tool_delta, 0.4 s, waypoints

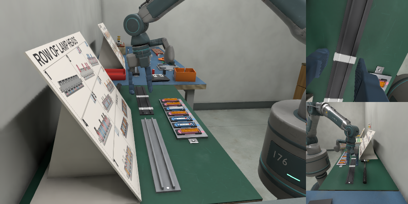R -12 269 856, 19 98 2, 97 -19 14, 56. Base. Camera 310, 1 35 94, 100 -2 0

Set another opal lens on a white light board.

R500496519500500500500 B500500500
